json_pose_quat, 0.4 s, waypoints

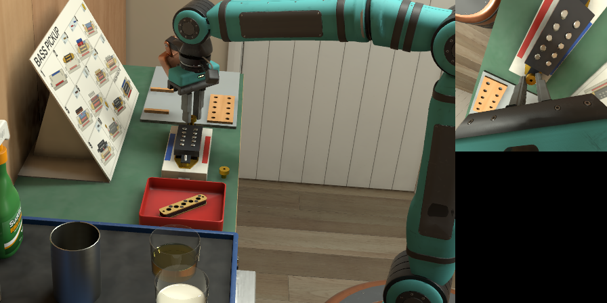R 611 -150 62, 0 0 -100, 69 72 0, 19. Camera 448 1371 858, 4 -86 -50, -99 -9 7
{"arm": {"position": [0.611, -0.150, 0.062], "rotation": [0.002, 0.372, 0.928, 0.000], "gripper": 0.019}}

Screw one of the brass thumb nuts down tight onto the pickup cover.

{"arm": {"position": [0.610, -0.150, 0.062], "rotation": [0.001, 0.611, 0.792, 0.000], "gripper": 0.008}}
